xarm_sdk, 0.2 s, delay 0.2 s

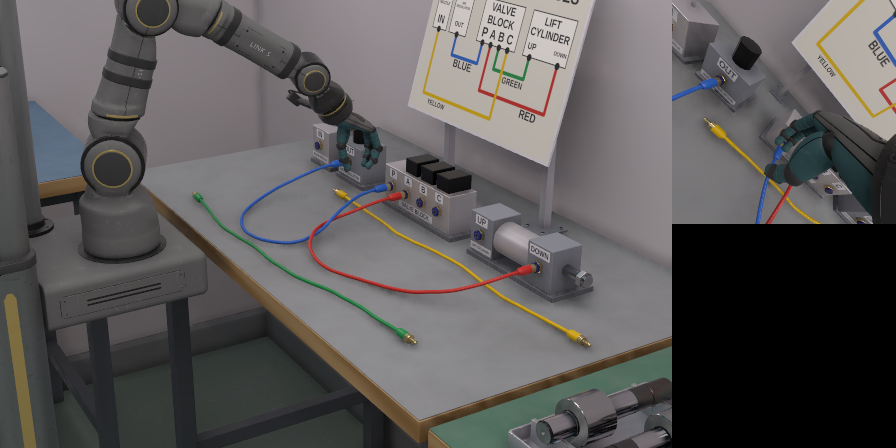R 509 -38 958, 0 0 -100, 100 0 0, 28, tips 12 19 104, 20 59 106, 5 59 105. Base. Camera -462 -1662 1617, 46 80 -38, 87 -50 -1
arm.set_servo_cartesian([509.3, -38.3, 957.6, -179.9, -0.2, 90.0])
arm.set_gripper_position(292)
arm.move_thumb(12.5, 19.1, 104.2)
arm.move_index(20.1, 59.3, 105.8)
arm.move_middle(5.2, 59.5, 105.3)
base.move(0.0, 0.0, 0.0)

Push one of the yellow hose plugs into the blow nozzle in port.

arm.set_servo_cartesian([509.3, -33.5, 957.8, -179.9, 0.0, 90.0])
arm.set_gripper_position(291)
arm.move_thumb(12.7, 18.3, 104.1)
arm.move_index(20.1, 59.4, 105.7)
arm.move_middle(5.9, 59.1, 105.1)
base.move(2.0, 81.3, -0.1)
